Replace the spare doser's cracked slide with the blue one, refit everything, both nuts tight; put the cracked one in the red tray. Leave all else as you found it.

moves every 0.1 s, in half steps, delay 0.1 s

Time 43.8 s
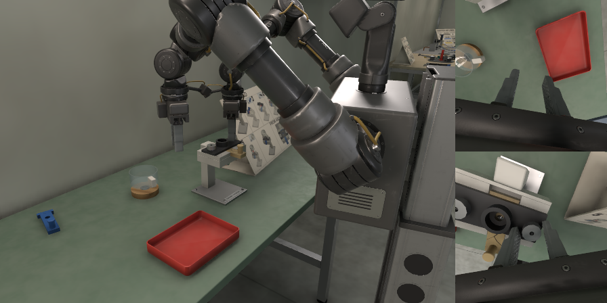C523 R507602519500600500520500598035e550510561 L470589467500600500528500404037e494503409

R501500498500618500500e493512508
R501500498501618498500
R502500501501620498500
R500500500500620500500
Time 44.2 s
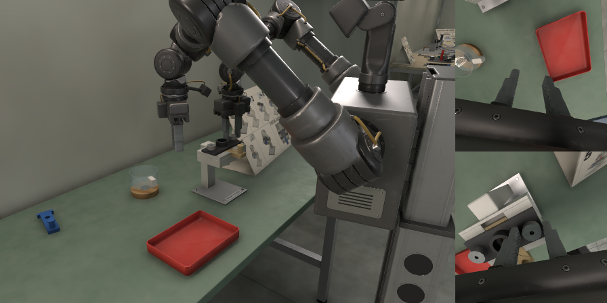C523 R507602519500600500586500551035e549512563 L470589467500600500528500404037e494503409

R500500500500618500500e495512509
R502500501500618500500
R502500501500620500500
R500500500500618500500e493512505
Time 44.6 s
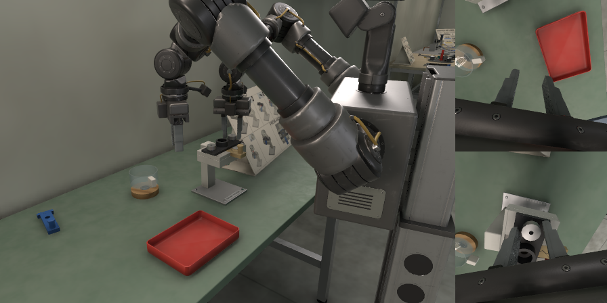C523 R507601519500600500595500470035e547515565 L470589467500600500528500404037e494503409

R500500500500618500500e499498497
R500498500500618500500e503492495
R501498498500612500500
R500500500500574500500
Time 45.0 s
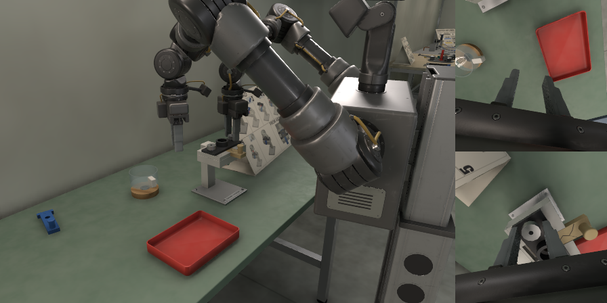C523 R507601519500600500543500410035e547516565 L470589467500600500528500404037e494502409

hold
R500500500500506500500
R501500498500500500481
hold
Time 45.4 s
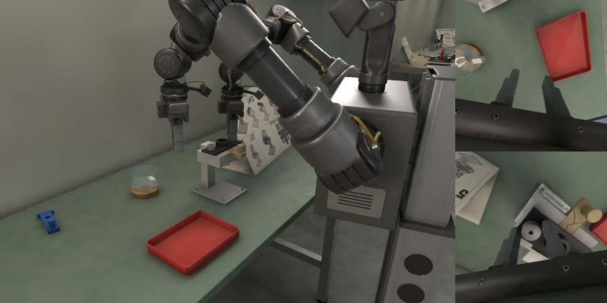C523 R507601519500600500521500402035e546517565 L470589467500600500528500404037e494502409

hold
hold
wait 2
R501500498498500499500
hold
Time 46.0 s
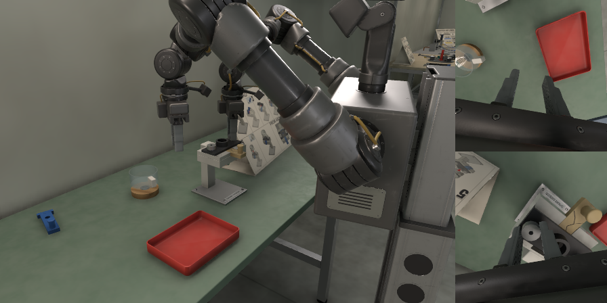C523 R507601519500600500521500402027e546517565 L470589467500600500528500404037e494502409

hold
R501500498498454499500e506490494
R501500498498408499500
R501500498500382500500
R500500500500380500500
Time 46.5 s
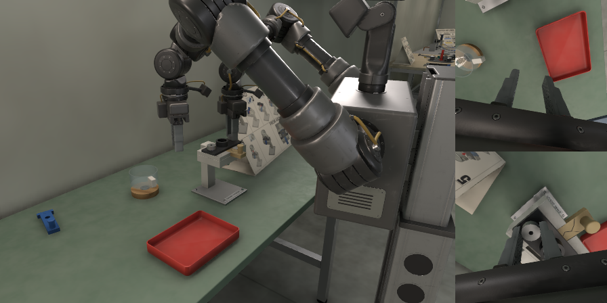C523 R507601519500600500549500413027e547515564 L470589467500600500528500404037e494503409

R500500500498380499500e509484491
R500500500500380500500
R500500500500380500500
R500500500500380500500
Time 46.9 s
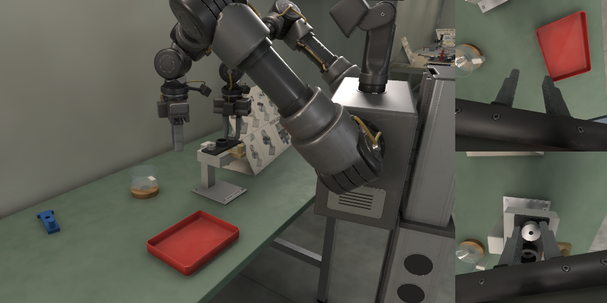C523 R507601519500600500598500478027e549512563 L470589467500600500528500404037e494503409

R500500500500382500500e508482486
R500500500500380500500
R498500499500380500500
R498500499500380500500e508486486
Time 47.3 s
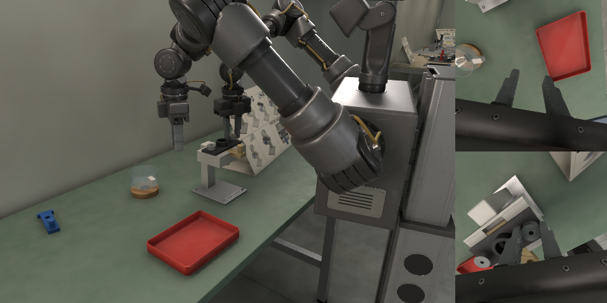C523 R507601519500600500582500558027e550509561 L470589467500600500528500404037e494502409

R498500499500380500500
R498500499500382500500
R498500499500382500500e509484487
R498500499500380500500
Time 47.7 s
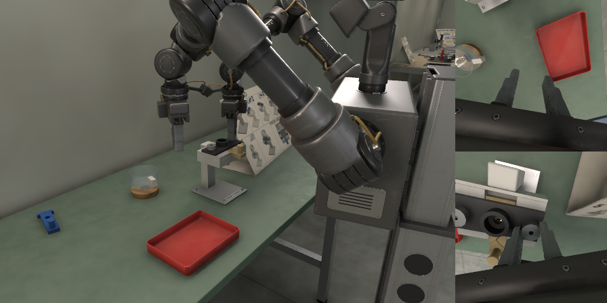C523 R507601519500600500512500599027e552507559 L470589467500600500528500404037e494503409

R498500499500382500500
R498500499500380500500
R499500497500382500500e510484482
R499500497500382500500
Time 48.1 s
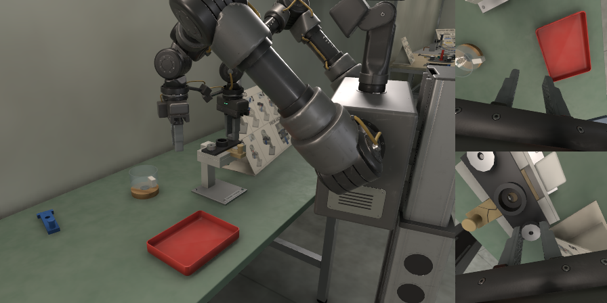C523 R507601519500600500434500575027e553504556 L470589467500600500528500404037e494503409

R499500497500380500500
R499498497500378500500e507486483
R499498497498380499500
R499498497498382499500e501498498
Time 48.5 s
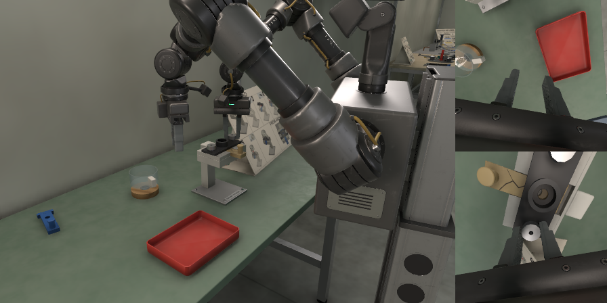C523 R507601519500600500400500501027e555501552 L470589467500600500528500404037e494503409

R499498497500380500500
R499498497500388500510
R499498497500428500508
R501500498500470500500
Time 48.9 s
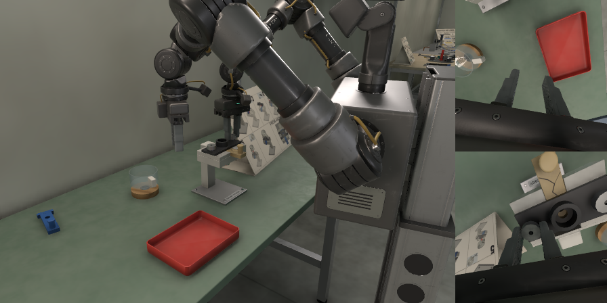C523 R507601519500600500430500428031e556500551 L470589467500600500528500404037e494503409

R502500501500494500500
hold
hold
R500500500
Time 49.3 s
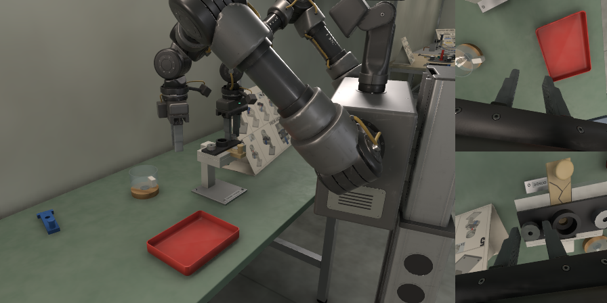C523 R507601519500600500441500419035e556500550 L470589467500600500528500404037e494503409

hold
hold
hold
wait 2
R500500500500542500500
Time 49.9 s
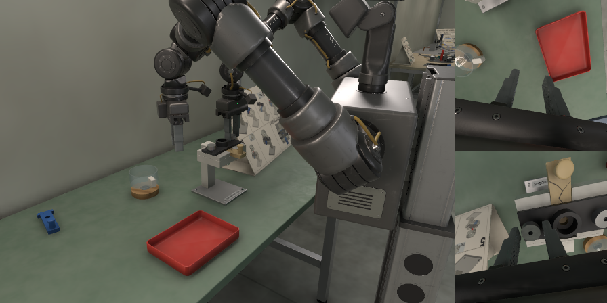C523 R507601519500600500440500420035e556500550 L470589467500600500528500404037e494503409

R500500500500586500500
R500500500500610500500
R500500500500610500500e494510515
R500500500500610500500
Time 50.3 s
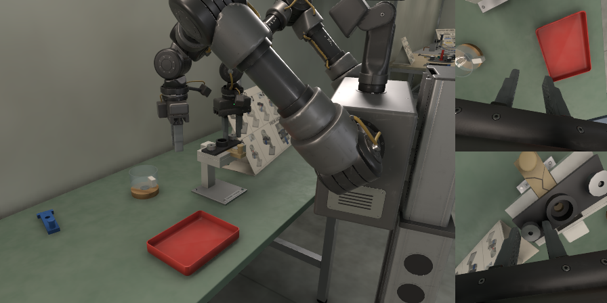C523 R507601519500600500406500465035e555501553 L470589467500600500528500404037e494503409

R500500500500610500500
R500500500500610500500e495512513
R500500500500610500500
R500500500500610500500
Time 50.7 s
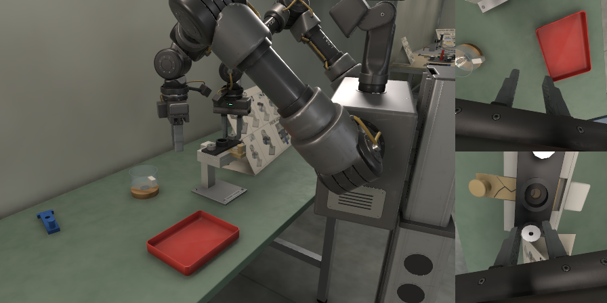C523 R507601519500600500408500540035e553504556 L470589467500600500528500404037e494503409

R501500498500610500500
R500500500500608500500e494510511
R500500500502610501500
R500500500500610500500
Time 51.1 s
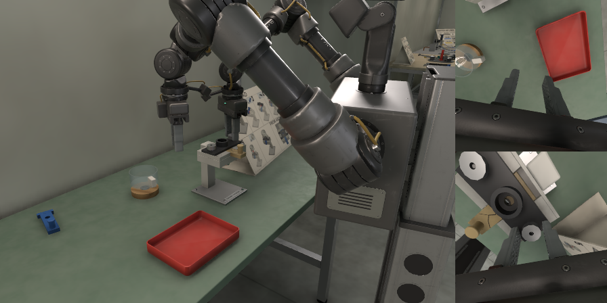C523 R507601519500600500462500593035e552507559 L470589467500600500528500404037e494503409

R502500501500612500500
R500500500500610500500e493512508
R500502500500610500500
R501500498500610500500
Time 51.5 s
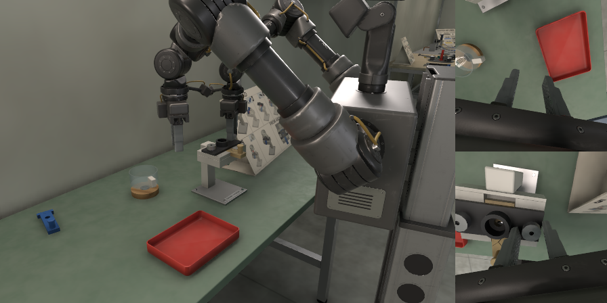C523 R507601519500600500538500592035e550509561 L470589467500600500528500404037e494503409

R500500500500610500500e492512507
R500500500501610498500
R502500501501610498500
R501500498500610500500e493512508
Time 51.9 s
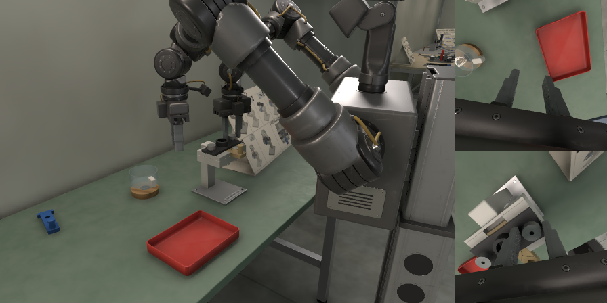C523 R507601519500600500592500539035e549512563 L470589467500600500528500404037e494502409

R500500500500610500500
R500500500500610500500
R502500501500610500500e494512506
R500500500500612500500
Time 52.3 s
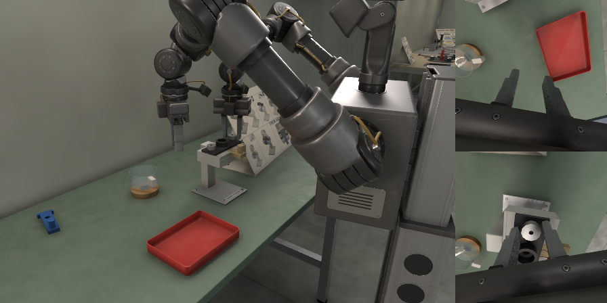C523 R507601519500600500593500464035e547515564 L470589467500600500528500404037e494502409

R500500500500604500500
R500500500500568500500
R500500500500528500500
hold
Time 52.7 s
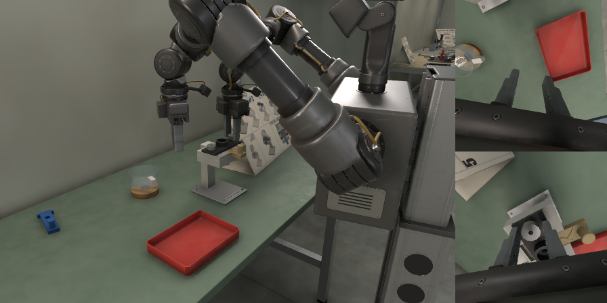C523 R507601519500600500558500418035e546517566 L470589467500600500528500404037e494503409

R500500500500500500481
hold
hold
hold
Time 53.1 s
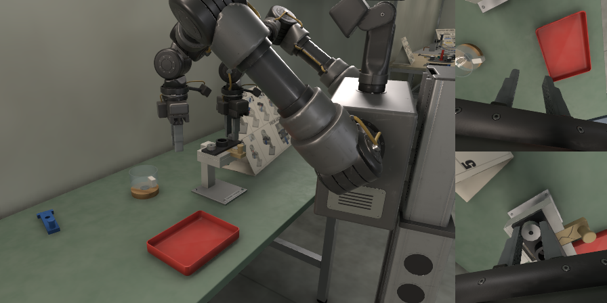C523 R507601519500600500557500418027e546517566 L470589467500600500528500404037e494503409

hold
hold
R500500500500456500500e505490496
R500500500500414500500
R500500500500394500500
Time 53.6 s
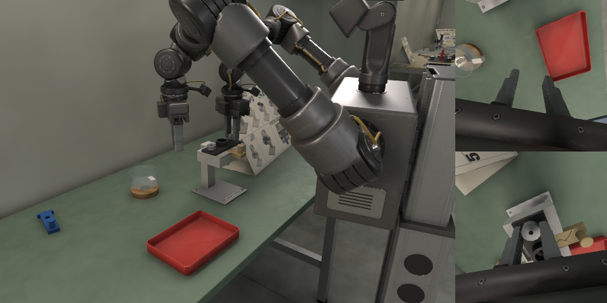C523 R507601519500600500572500430026e546517566 L470589467500600500528500404037e494503409

R500500500500390500500
R500500500500390500500e509484489
R500500500500390500500
R500500500500390500500
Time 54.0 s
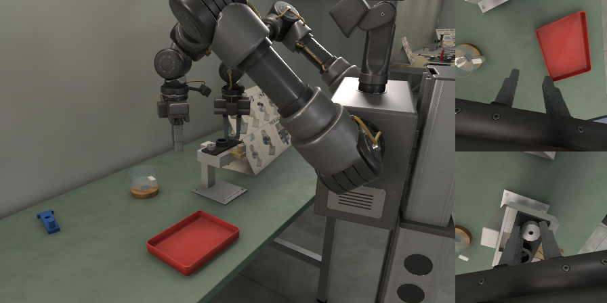C523 R507601519500600500600500500026e548514564 L470589467500600500528500404037e494503409

R500500500500390500500
R500500500500390500500e509484489
R500500500500390500500
R498500499500390500500
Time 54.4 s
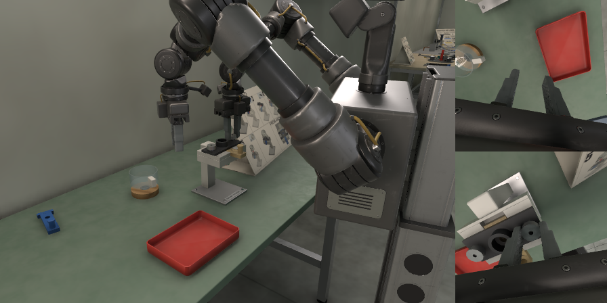C523 R507601519500600500572500570026e549512563 L470589467500600500528500404037e494503409

R498500499500390500500e507484488
R498500499500388500500
R498500499499390502500
R498500499499390502500
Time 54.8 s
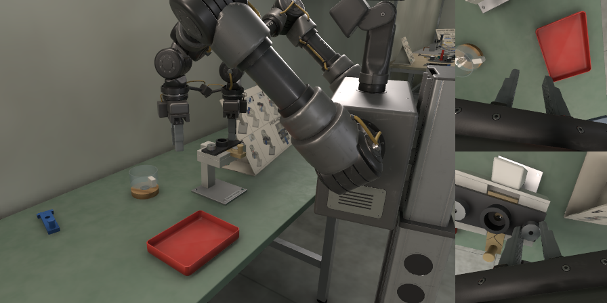C523 R507601519500600500503500600026e551509560 L470589467500600500528500404037e494502409

R498500499499390502500e509484487
R498500499500390500500
R499500497500390500500
R499500497500390500500
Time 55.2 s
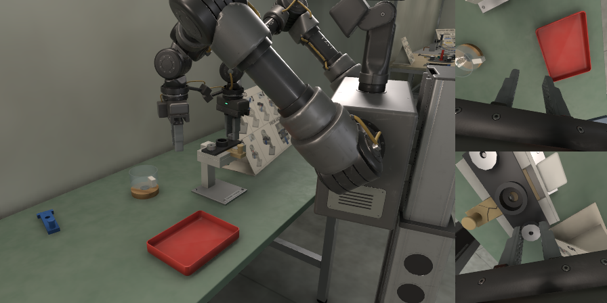C523 R507601519500600500432500574026e552506558 L470589467500600500528500404037e494502409

R499500497498390499500e508486486
R499500497498390499500
R499500497500390500500
R498500499500390500500
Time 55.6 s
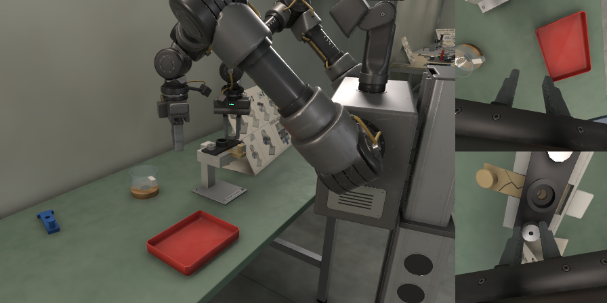C523 R507601519500600500400500506025e554503555 L470589467500600500528500404037e494502409

R500500500500390500500e509486484
R501500498498392499500
R501498498500398500500
R500496500500434500500
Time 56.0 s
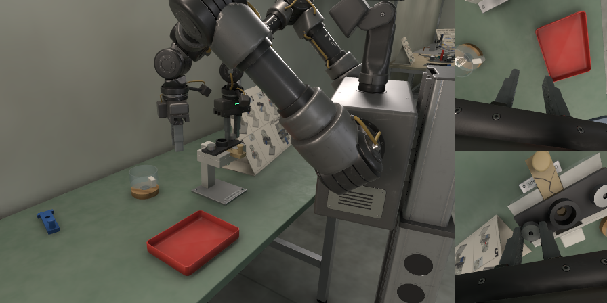C523 R507601519500600500424500435025e555501552 L470589467500600500528500404037e494503409

R500492500500472500500
hold
hold
hold
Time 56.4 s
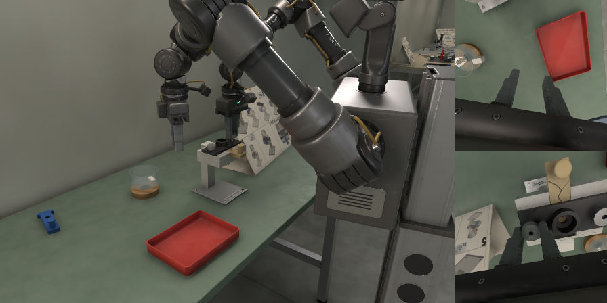C523 R507600519500600500439500421025e556500551 L470589467500600500528500404037e494502409

R501478498
R509456491
R534454471500502500500
R561472447500504500500e536472485
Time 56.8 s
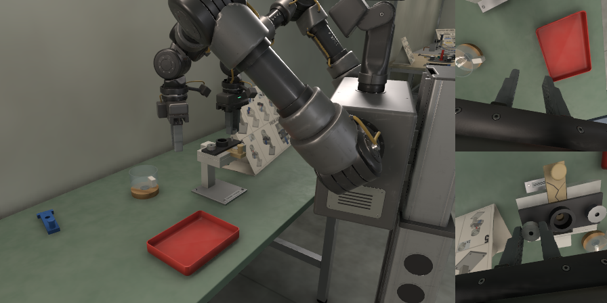C523 R508595518500600500439500421025e558498550 L470589467500600500528500404037e494502409

R578504433500506500500e521480482
R582530431500508500500e502494480
R577554435498508499500e480506478
R572568439498508499500
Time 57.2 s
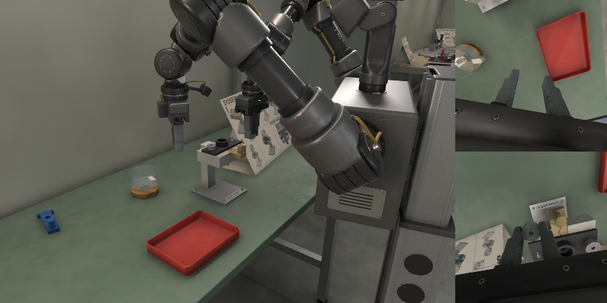C523 R524597505499600501435500424025e563494547 L470589467500600500528500404037e494503409

R563582448498508499500
R553592454498508499500
R540602465500508500500e423552444
R531608473500506500500e419564439
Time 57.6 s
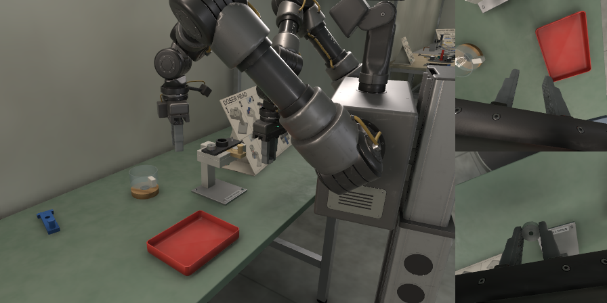C523 R536614495500600500431500428025e553499539 L470589467500600500528500404037e494502409

R520612484500506500500e420576447
R513608489498506499500e419594465
R507588495e428596490
R503562499e446582507
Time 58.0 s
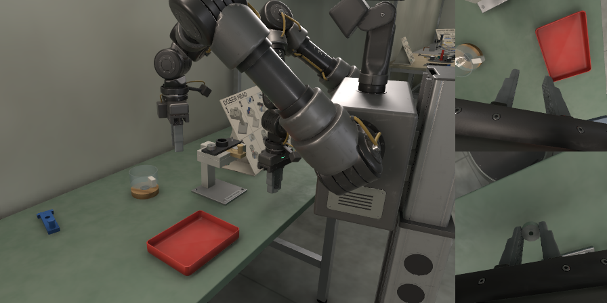C523 R539637491501600500428500431025e536514529 L470589467500600500528500404037e494503409

R502534501e471548507
Re490518501
hold
hold
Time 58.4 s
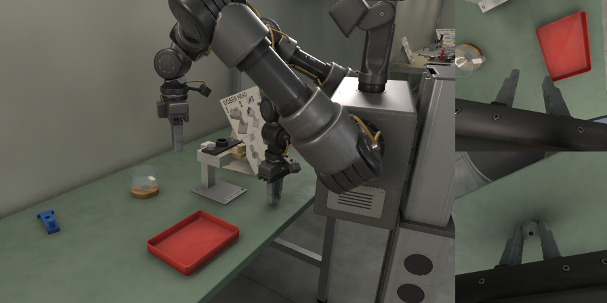C523 R540643491500600500428500431025e528526530 L470589467500600500528500404037e494502409

hold
R499508502e495514502
R500514500e488526505
R500512500502500501500e489522503
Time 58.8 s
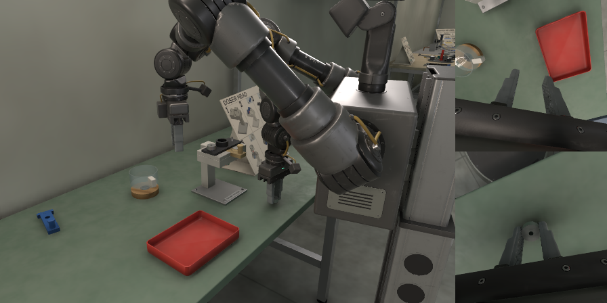C523 R540644491500600500428500431025e528526530 L470589467500600500528500404037e494502409

Re496510500
hold
hold
hold
R500500500500500500512
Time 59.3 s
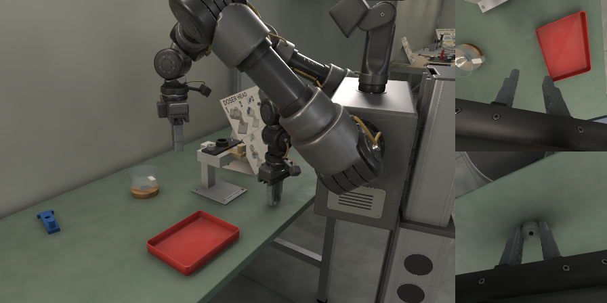C523 R540645491500600500428500431025e527529530 L470589467500600500528500404037e494503409

hold
hold
hold
R500482500500502500519
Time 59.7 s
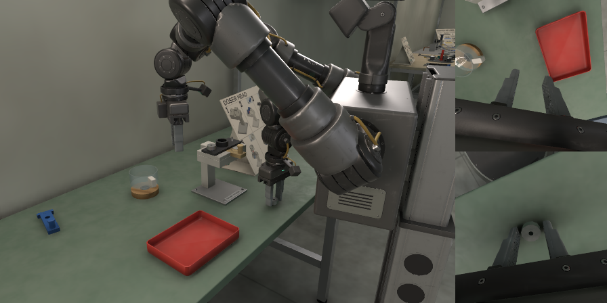C523 R540645491500600500428500431037e527529530 L470589467500600500528500404037e494503409

R500450500499506502500
R498420504498520504500e549422523
R497404510498542508500e566406530
R492400514497562510500e576406535
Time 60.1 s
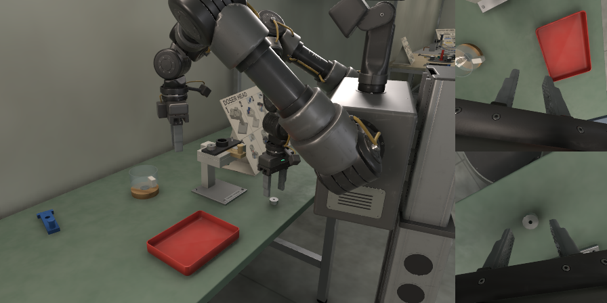C523 R539634492498600500422498438056e532521533 L470589467500600500528500404037e494503409

R489404519493574512500e581416540
R486410526491578513500e583426548
R485416535491578513500e585436554
R480420544489578512500e586448559
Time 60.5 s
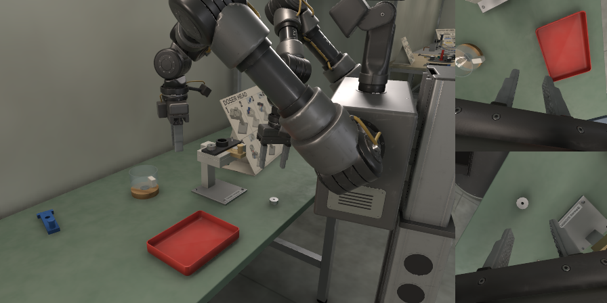C523 R537615496489599498402488484056e548503541 L470589467500600500528500404037e494503409

R476424551487578511500e586458563
R474432559484578512500e581470568
R471438564483576511500e578482570
R469446572480576512500e573494570 L509502516
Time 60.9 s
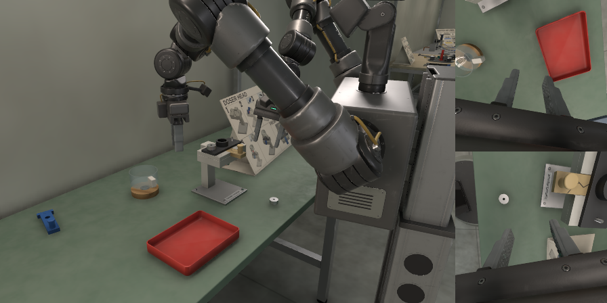C523 R532600507479598497410482539056e565494554 L470589467500600500528500404037e494503409

R467454576480576512500 L529504546
R468460578478574511500 L547506572
R466464582475574512500 L558508589
R464468585474572511500 L561512596
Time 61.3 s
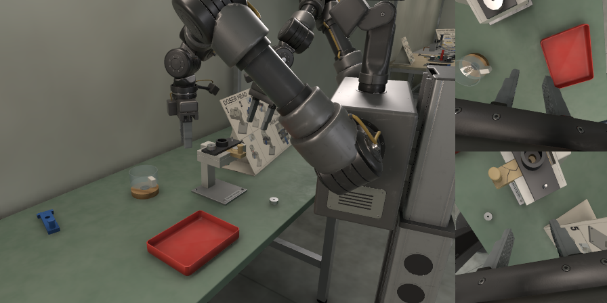C523 R526590522470595496444486582056e579494568 L477590477500600500528500404037e494503415

R461472591474570511500e544540574 L563518597
R465486584480554507500e530544567 L555524583
R472506567488532505500 L544528565
R484516541496514503500 L526524540
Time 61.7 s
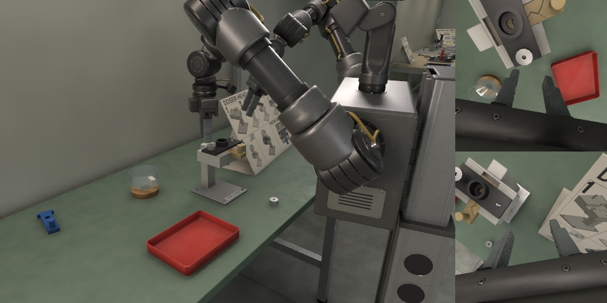C523 R519586540462592494484499599056e588502583 L489594495500600499528499404037e497505432

R491512516 L512514516
R497502501
hold
hold
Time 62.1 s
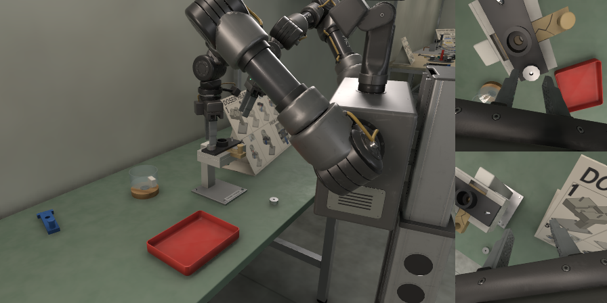C523 R517588543461592495488500599056e588505587 L491597499500600500528500404037e497507437

L501514503
L503528504
L504530502
L503522499
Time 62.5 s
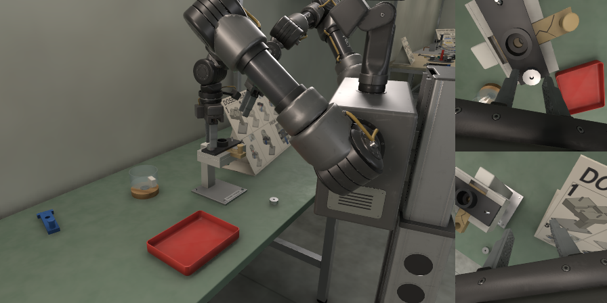C523 R517588543461592495488500599056e588505587 L491600499500600500528500404037e496509438

L501512498
hold
hold
L500500500500500500479
hold
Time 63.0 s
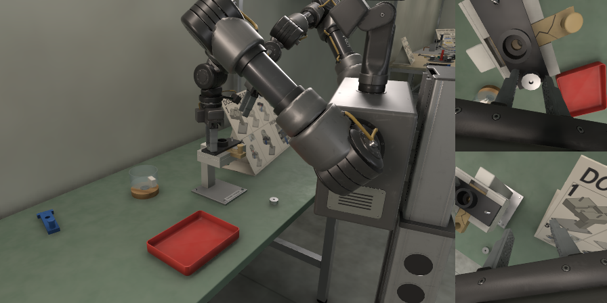C523 R517588543461592495488500599056e588505587 L492602499500600500528500404037e495510438

hold
hold
hold
hold
L500500500500452500500
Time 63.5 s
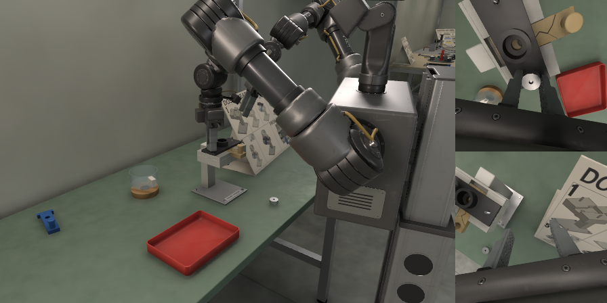C523 R517588543461592495488500599056e588505587 L492602499500600500528500404027e495510438

L500500500500406500500
L500500500502384501500
L500500500502382501500e483516498
L500500500502380501500
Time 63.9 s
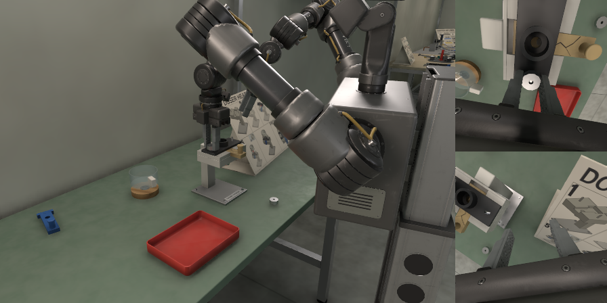C523 R517588543461592495488500599056e588505587 L492602499500600500579500438025e492513438

L500500500502380501500
L500500500502380501500
L500500500502380501500
L500500500502380501500e498502499
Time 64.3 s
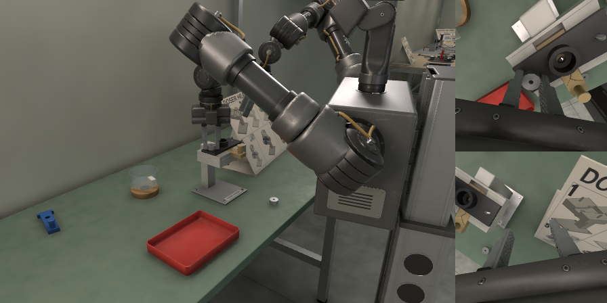C523 R517588543461592495488500599056e588505587 L491602499500600500599500517025e489517438

L500500500500382500500
L500500500500380500500e504496500
L500500500500382500500e502498501
L502500501500382500500e500498500
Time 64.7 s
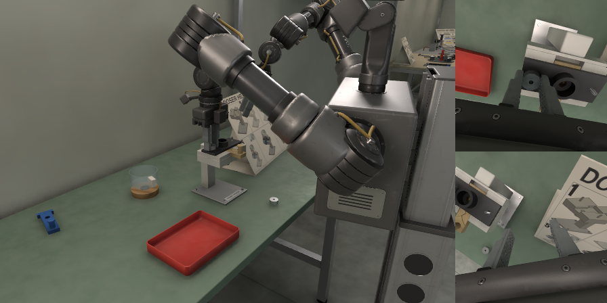C523 R517588543461592495488500599056e588505587 L491602499500600500553500585025e488518438

L502500501500382500500e502498501
L502500501500380500500
R502500501 L502500501499382502500e502498501
L502500501500380500500e502498501
